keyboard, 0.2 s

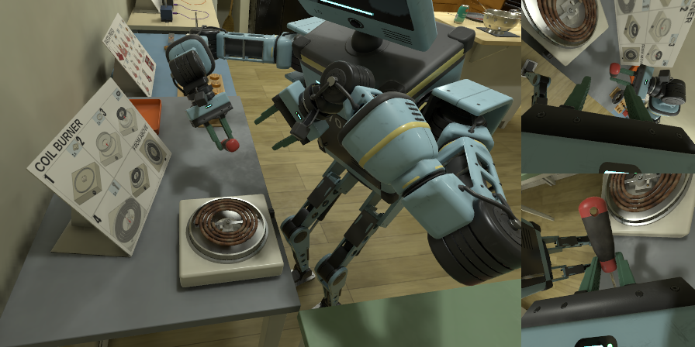R -55 497 715, 48 82 -31, -83 30 -47, 26. L 50 378 594, -56 75 36, -63 -67 40, 57. Base. Camera 681, 5 64 77, 100 -8 0

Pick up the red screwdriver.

R> d14 r13 s41 k12 q14 j1 x26 L> a4 f6 w2
